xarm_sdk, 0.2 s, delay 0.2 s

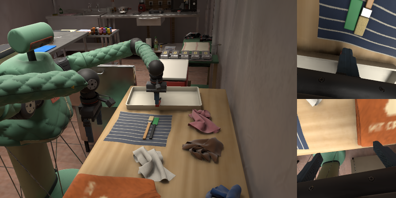R 496 -406 217, 0 0 -100, 0 -100 0, 110. L 705 63 93, 0 0 -100, -100 6 0, 0. Base. Camera 800 -1164 746, -10 88 -46, 99 9 -4
right.set_servo_cartesian([496.4, -405.8, 216.8, -179.9, 0.1, 0.1])
right.set_gripper_position(850)
left.set_servo_cartesian([705.4, 62.9, 92.5, 179.9, -0.1, -93.2])
left.set_gripper_position(0)
base.move(0.0, 0.0, 0.0)

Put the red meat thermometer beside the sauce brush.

right.set_servo_cartesian([496.6, -406.9, 216.3, -179.9, 0.1, 0.1])
left.set_servo_cartesian([706.3, 69.7, 92.9, 179.8, -1.0, -93.2])
left.set_gripper_position(122)
